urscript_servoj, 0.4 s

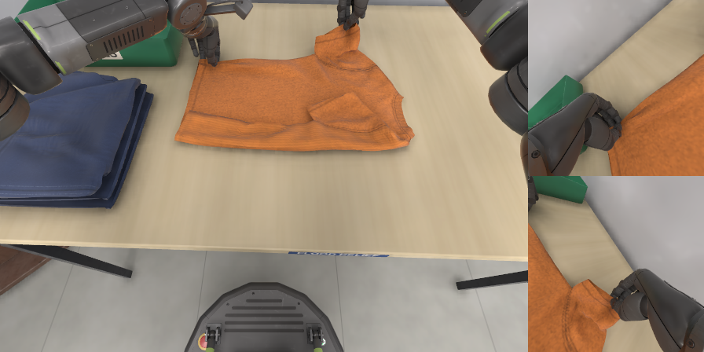R joints 98 22 -77 39 87 -59 -13, 757 -197 62, 1 0 -100, 89 46 1, 0, tips 16 50 121, 21 58 126, 4 52 124, -13 49 122, -27 51 109. L joints 97 25 -90 71 60 -65 53, 690 122 13, -4 1 -100, -100 0 4, 0, tips 17 -46 119, 21 -60 123, 4 -61 123, -12 -63 122, -27 -65 110. Torso joints 174. Base. Head 0 52. Camera 156 0 435, 47 0 -88, 0 -100 0
servoj([1.7019, 0.3766, -1.3503, 0.6800, 1.5154, -1.0224, -0.2213]) # right
rq_move(255) # right
set_thumb([0.016, 0.050, 0.121]) # right
set_index([0.021, 0.058, 0.126]) # right
set_middle([0.004, 0.052, 0.124]) # right
set_ring([-0.013, 0.049, 0.122]) # right
set_little([-0.027, 0.051, 0.109]) # right
servoj([1.6941, 0.4277, -1.5739, 1.2362, 1.0539, -1.1321, 0.9195]) # left
rq_move(255) # left
set_thumb([0.017, -0.046, 0.119]) # left
set_index([0.021, -0.060, 0.123]) # left
set_middle([0.004, -0.061, 0.123]) # left
set_ring([-0.012, -0.063, 0.122]) # left
set_little([-0.027, -0.065, 0.110]) # left
set_torso([0.174])
set_base([0.000, 0.000, 0.0000])
set_head([0.0010, 0.8998])

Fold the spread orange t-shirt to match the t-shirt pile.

set_thumb([0.019, 0.069, 0.110]) # right
set_index([0.019, 0.038, 0.118]) # right
set_middle([0.004, 0.048, 0.122]) # right
servoj([1.6937, 0.4335, -1.5739, 1.2515, 1.0498, -1.1363, 0.9281]) # left
set_thumb([0.018, -0.059, 0.113]) # left
set_index([0.021, -0.047, 0.119]) # left
set_middle([0.004, -0.055, 0.122]) # left
set_ring([-0.012, -0.058, 0.122]) # left
set_little([-0.027, -0.060, 0.110]) # left
